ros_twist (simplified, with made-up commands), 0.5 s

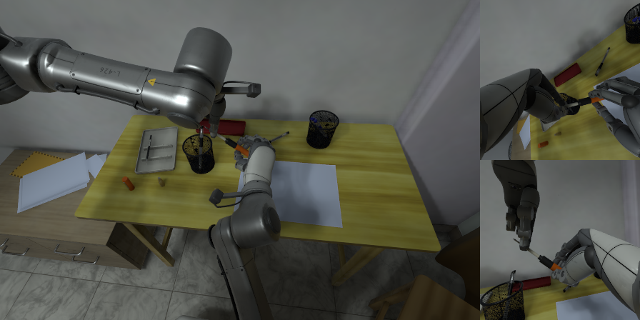R 608 -111 157, 70 50 -50, 71 -43 56, 9, tips 16 33 135, 25 59 135, 5 59 134, -12 69 132. L 607 -43 216, -18 13 -97, -97 -21 15, 0, tips 17 -41 134, 19 -58 135, 7 -49 68, -11 -47 60. Base. Camera 199 -199 627, 61 14 -78, 16 -99 -6

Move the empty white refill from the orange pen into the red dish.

right_twist: {linear: {x: 0.000, y: 0.001, z: 0.000}, angular: {x: 0.00, y: 0.00, z: 0.00}}
right_gripper: {position: 0.000}
right_thumb: {thumb_x: 0.000, thumb_y: 0.000, thumb_z: 0.000}
right_index: {index_x: 0.000, index_y: 0.000, index_z: 0.000}
right_middle: {middle_x: 0.000, middle_y: 0.000, middle_z: 0.000}
right_ring: {ring_x: 0.000, ring_y: 0.000, ring_z: 0.000}
left_twist: {linear: {x: -0.006, y: 0.084, z: 0.080}, angular: {x: 0.00, y: 0.01, z: 0.02}}
left_gripper: {position: 0.000}
left_thumb: {thumb_x: 0.000, thumb_y: 0.000, thumb_z: 0.000}
left_index: {index_x: 0.000, index_y: 0.000, index_z: 0.000}
left_middle: {middle_x: 0.000, middle_y: 0.000, middle_z: 0.000}
left_ring: {ring_x: 0.000, ring_y: 0.000, ring_z: 0.000}
cmd_vel: {linear: {x: 0.000, y: 0.000}, angular: {z: 0.000}}
